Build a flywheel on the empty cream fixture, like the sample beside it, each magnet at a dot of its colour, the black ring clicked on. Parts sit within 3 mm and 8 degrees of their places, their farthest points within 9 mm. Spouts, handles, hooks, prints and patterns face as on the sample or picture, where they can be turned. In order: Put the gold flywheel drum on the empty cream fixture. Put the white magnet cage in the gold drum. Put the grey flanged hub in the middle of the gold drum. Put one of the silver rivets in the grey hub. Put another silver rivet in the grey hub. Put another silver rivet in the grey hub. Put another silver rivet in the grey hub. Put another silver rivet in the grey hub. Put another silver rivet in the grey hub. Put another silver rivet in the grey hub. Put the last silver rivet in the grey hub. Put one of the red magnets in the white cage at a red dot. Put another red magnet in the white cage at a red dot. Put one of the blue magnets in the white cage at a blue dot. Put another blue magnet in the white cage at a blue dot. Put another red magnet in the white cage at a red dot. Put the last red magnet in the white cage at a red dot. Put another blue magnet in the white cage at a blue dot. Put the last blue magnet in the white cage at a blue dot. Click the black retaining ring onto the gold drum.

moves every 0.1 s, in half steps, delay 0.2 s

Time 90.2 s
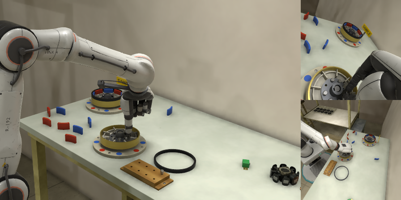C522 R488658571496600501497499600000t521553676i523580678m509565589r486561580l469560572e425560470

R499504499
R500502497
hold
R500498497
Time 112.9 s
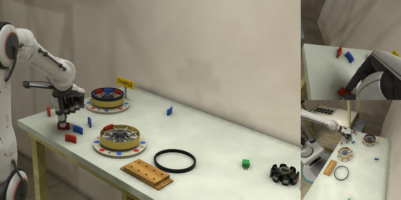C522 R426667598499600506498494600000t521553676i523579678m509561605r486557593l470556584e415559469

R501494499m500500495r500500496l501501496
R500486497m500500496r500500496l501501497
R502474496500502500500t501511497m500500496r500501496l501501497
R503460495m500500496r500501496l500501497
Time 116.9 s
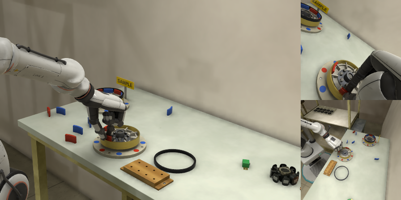C522 R470658558506600506574491567000t521555676i523577678m509564589r486560580l469559573e405561439

Rt499500500i500499500
Rt500499500i500501500
Rt500498500i500501500
Rt501498500i500502500
R501496499t500498500i499503500
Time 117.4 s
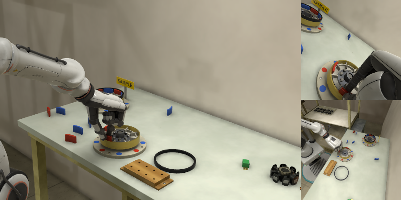C522 R470658558506600506573491567000t521553676i523579678m509564589r486560580l469559573e405561439

R501484499t500497500i499504500
R499472501t500497500i499504500m500498507r500499502l500499502
R485468516500496500500m500499506r500497509l501497508
R469472535499492501500t500498500i500502500m500499510r500499507l500498505
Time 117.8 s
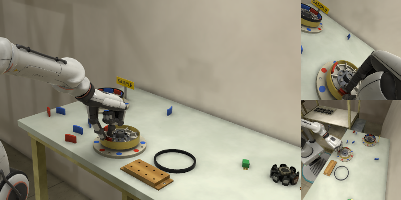C522 R470657558506600506574491567001t521551676i523581678m509564589r486560580l469559573e404562439

R453482552499490501500r500499504l500499503
R442490567499488501500m499501506r500500503l500500502
R436498575499486501500m499500503
R436508575499486501500m500500503r500500503l501500502
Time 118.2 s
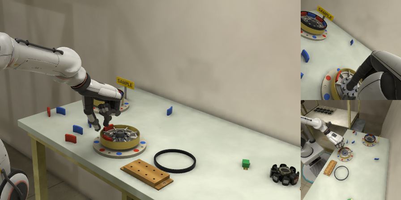C522 R464651565506600506570492571004t521548676i522585678m509562599r486558588l469556578e407561440

R439518570500488503500m500500503r500500503l501500502
R442526564500488503500m500500503r500500503l501500502
R456534550503490503500l500500502
R471536534503492503500r500499501l500500502
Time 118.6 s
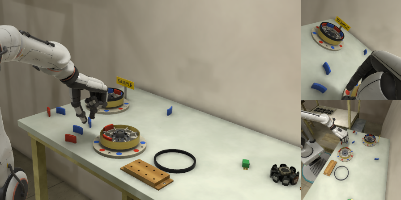C522 R450653581505600504563493577004t521548676i523585678m509562604r486558591l469556581e412559452

R485528516r500499501
R494518505l501499501
hold
hold
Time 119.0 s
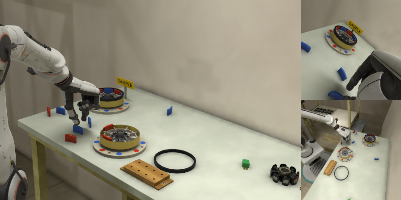C522 R443660590504600504559494581004t521548676i523585678m509562605r486557594l469556584e414559461

hold
hold
R496506501
R493512504
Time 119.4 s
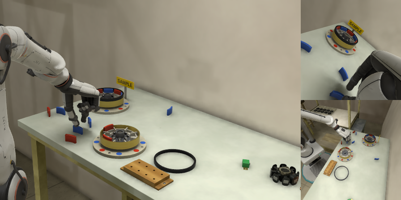C522 R443661590503600505559494580004t521548676i523585678m509562605r486557594l470555584e414559461

R491520505
R493522504t500502500i500498500
R494522502t500504500i500496500
R497516500t500504500i500496500
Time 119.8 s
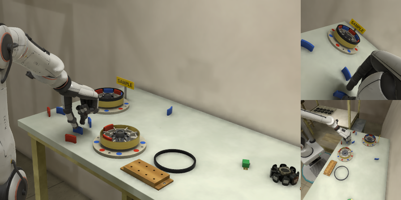C522 R441664591503600505559494580004t521548676i523585678m509562605r486557594l470555584e414559463

Rt500504500i500496500
R501500499t500501500i500498500
Rt501505498i501494498m500500498r500501498l500501498
Rt500504500i501496500m500500501r500501500l500500501
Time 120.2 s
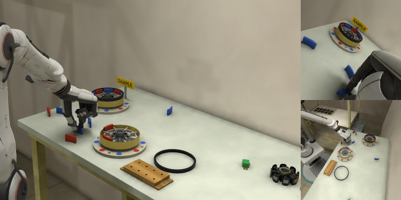C522 R441667591503600505559494580000t521553676i523580678m509562605r486557594l470555584e414559465

Rt500499500i500501500m500500501l500500501
Rt500504499i500496499m500500499r500500499l501500500
Rt501509497i501491497m500499495r500500496l501501496
Rt501511496i502489496
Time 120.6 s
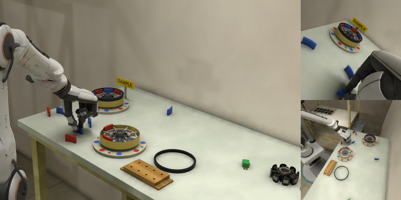C522 R441667591503600505559494580000t522553676i523579678m509562605r486558593l470556584e414559466

R500490497m500500495r500500496l501501496
R500482497t501511497i502489497m500500495r500500496l501501497
R506468498500498500500r500500496l501501497
R516456497500494500500m500500496r500501496l500501497
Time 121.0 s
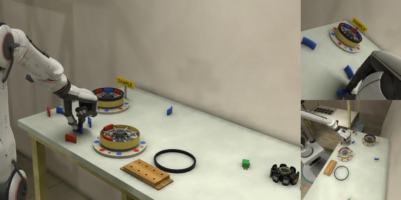C522 R441666591503600505559494580000t522554676i523577677m509562599r486557589l470557580e414559465

R534448494500486500500i501490496m500500496r500501496l500500497
R550446490500480500500m500500496r500501496l500501497
R557456489500478500500m500500496r499501496l500501497
R556470488500476500500
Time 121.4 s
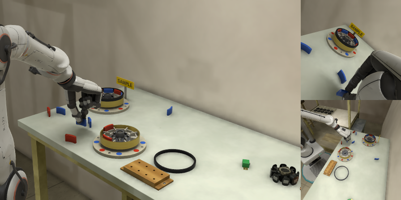C522 R446657591503600505553494585000t522554676i523577678m509562594r486558584l470558576e414559461

R557476489500476500500m500501497r499502498l500501498
R557480489500478500500
R557486489500478500500m500502498r500502499
R559490488500476500500
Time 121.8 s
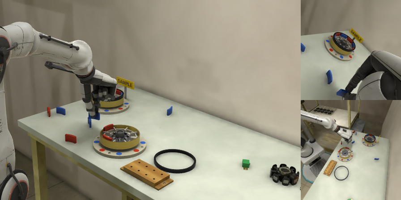C522 R458650589502600506538494592000t522554676i523577678m509563590r486560580l469559573e414559459

R563490487501474499500
R566494487501472499500
R563506490501472499500
R552522492500478500500
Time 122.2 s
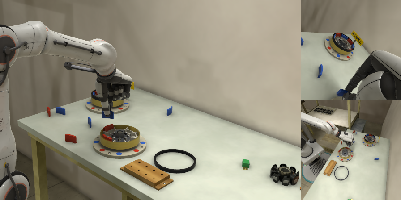C522 R472648586500600506517494598000t522554676i523577678m509564589r486561580l469560572e417559465

R533528492500486500500
R514522495
R502512496
hold
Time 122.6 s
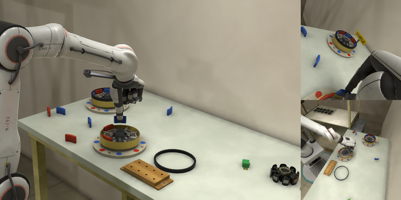C522 R480653586499600507506493600000t522554676i523577678m509564589r486561580l469560572e423560470

hold
R500498497
hold
R501500499501498501500
R501502499
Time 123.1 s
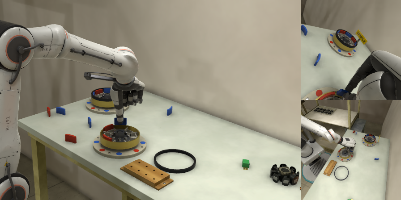C522 R480654585500600507506493600000t522554676i523577678m509564589r486561580l469560572e422560470

R501504499501498501500
R500506497
R500508497
R499508499
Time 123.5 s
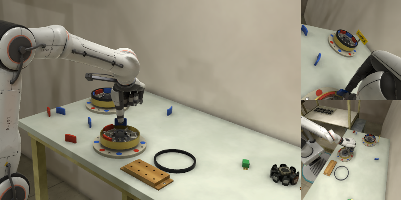C522 R481655586499600507505493600000t522554676i523577678m509564589r486561580l469560572e423560471

R500508500
R500508500
R500506497
R500506497
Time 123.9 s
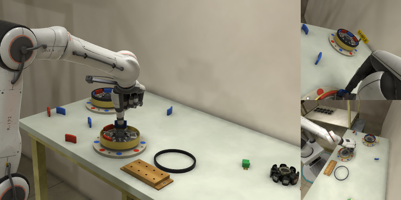C522 R480657586498600507505493600000t522554676i523577678m509564589r486561580l469560572e424560472

hold
hold
hold
Rt501508497i501492497
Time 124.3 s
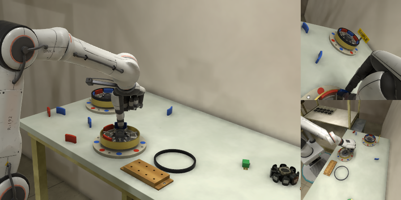C522 R481659586498600507505493600000t522554676i523577678m509564589r486561580l469560572e424560472

R499498499500498500500t500503499i500497499
Rt500499500i500501500
Rt500499500i500501500
R500498497t500498500i500502500
R500496497t500498500i499502500
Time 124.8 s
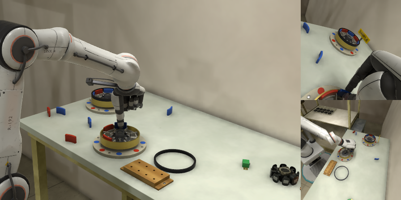C522 R480659586498600507504493600000t521553676i523578678m509564589r486561580l469560572e424560472

R500484497t500496500i499505500m500499502r500499502l500499502
R496470498i499505500m500501505r500498506
R482460510500506500500m500500507r500498505l501497507
R465462523500512500500i500502500m500496508r500498509l501499504
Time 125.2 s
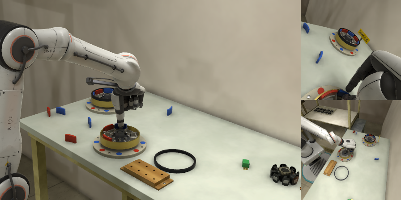C522 R481658586498600507504493600001t521550676i523580678m509564590r486560580l469559573e424560472

R445468538501518499500i500501500m500498509l501498507
R432478547501522499500m500499507r500499506l501499506
R426488549500524500500m499501505l501498504
R429494549500524500500m499500503r500500502l500500502
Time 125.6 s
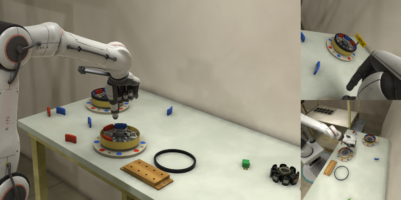C522 R474650591499600507512493599003t521548676i522585678m509561600r486557590l469557579e421560470

R432496550501522499500l500500501
R433496548501522499500m500500501
R432496547501524499500
R429498549501524501500
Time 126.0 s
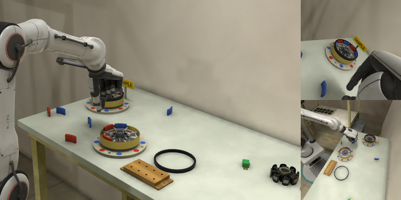C522 R457649603501600506531493595004t521548676i522585678m509562605r486557593l469555584e418560472

R423500555501526501500
R421504556500526500500
R420508557500528500500
R423518558501528499500
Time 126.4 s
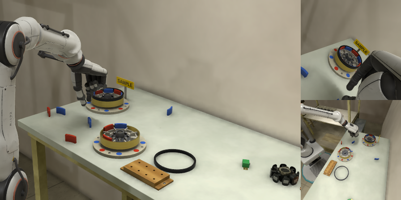C522 R443649613502600506546494589004t521548676i522585678m509562605r486557593l469555584e416561478

R424530556501526499500
R439538543500520500500
R459542529500512500500
R478534514500506500500
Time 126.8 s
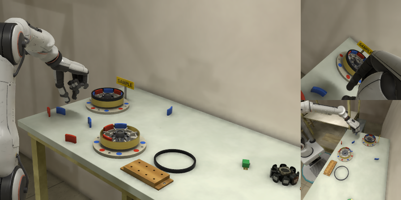C522 R425654627504600505564494576004t521548676i522585678m509562605r486557593l469555584e411567496

R491522505
R499510499
R502502496501500501500
hold
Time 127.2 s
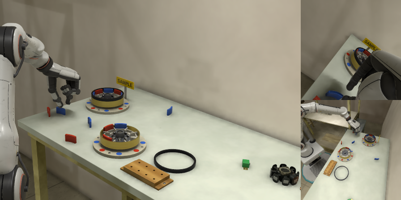C522 R420661630505600504568494573004t521548676i522585678m509562605r486557593l469555584e409569501

R501498499
hold
R499504501
R496508504
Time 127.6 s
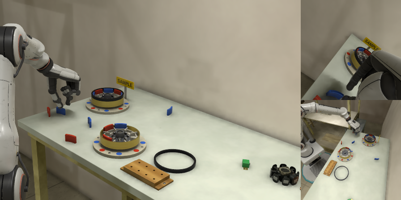C522 R420661630504600504568494573004t521548676i522585678m509562605r486557593l469555584e409569500

R493516507
R493522507
R496522504t500504500i500496500
R497516500
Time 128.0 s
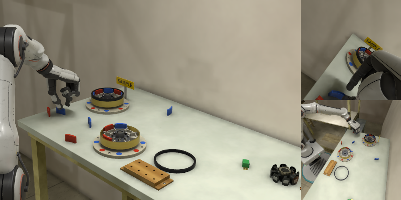C522 R419663631504600504568494573004t521548676i522585678m509562605r486557593l469555584e409570502

R499508499t500504500i500496500
R500504497t500499500i500499500
Rt500504499i501496499m500500499r500500499l501500499
Rt500502500i500497500m500500501r500500501l501500500
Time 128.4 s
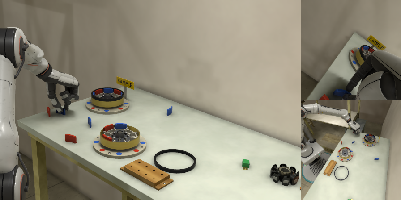C522 R419667632504600504568494573000t522552676i523581678m509562605r486557593l469555584e408571504

Rt500503500i500496500
Rt500501500i500499500m500501500r500500501
Rt501505498i501495498m500500497r500500497l500501498
Rt501510496i502491496m500499495r500500496l501500496
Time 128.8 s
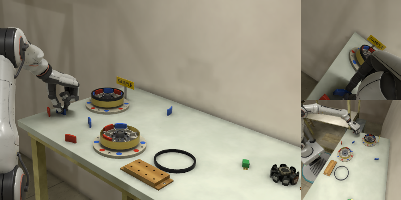C522 R419668632504600504568494573000t521553676i523579678m509562606r486557594l470555584e408571504

R501492499t501510496i502490496m500500495r500500496l501501496
R501484499t501511497m500500495r500500496l501501496
R503468495500498500500i501490497m500500496r500500496l501501496
R506456489500492500500m500500496r500500496l500501497
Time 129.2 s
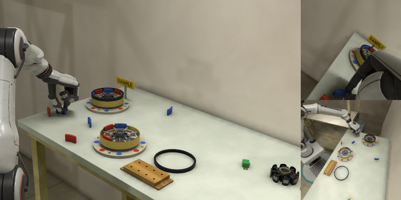C522 R419667632505600504568494573000t522554675i524577677m509562600r486557590l470556580e408571503

R514450480500482500500t501510497m500500496r500501496l500501497
R523452469500474500500m500500496r499501496l500501497
R528458465500468500500m500500496r499501496l500501497
R531466462500464500500m500500496r499501497l500501497
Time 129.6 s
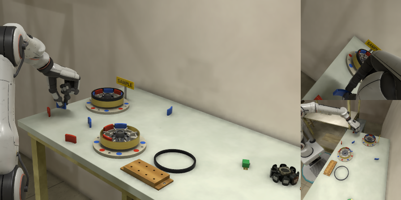C522 R420659630504600505563494578000t522555676i523577678m509562596r486557585l470558576e410568498

R529476461500462500500
R529482461500462503500m500501497r500502498l500501499
R529488461500464503500
R529490464500466500500
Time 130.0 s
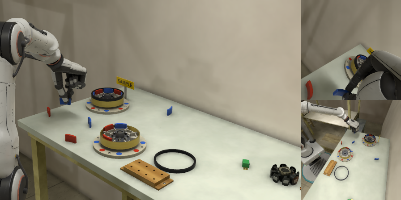C522 R426652622504600506540493591000t522555676i523577678m509562591r486558581l469559573e414563486

R528494465500468500500m500501499r500502499
R528498465499468501500
R528498465499466501500
R528498465500464500500
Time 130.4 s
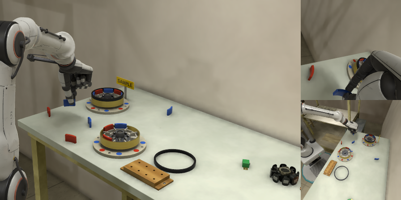C522 R432650615502600506515493599000t522555676i523577678m509564589r486560580l469560572e416561478

R529498464501464501500
R529500461499464501500
R529500461499464501500
R528500462499462501500
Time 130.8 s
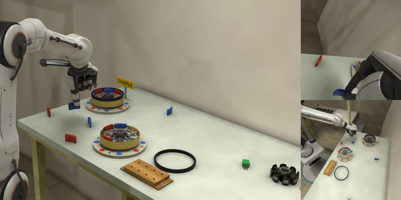C522 R438650608500600507489493599000t522555676i523577678m509564589r486561579l469560572e418560475

R529500461497462503500
R531500462497462503500
R531500462499462501500
R529502461497462500500
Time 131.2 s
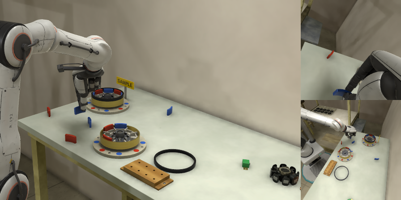C522 R444650600498600507463493592000t522555676i523577678m509564589r486561579l469560572e421561475

R529500461496462501500
R529500461496462501500
R529502461496462501500
R529502461496462501500
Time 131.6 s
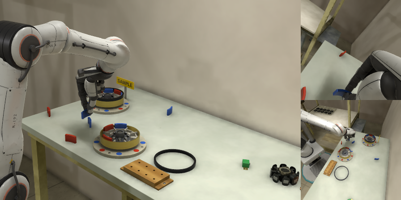C522 R451650592496600507438492578000t522555676i523577678m509564589r486561579l469560572e426562479

R529500461496462501500
R531500459496462501500
R529500461494462500500
R529502461494462500500
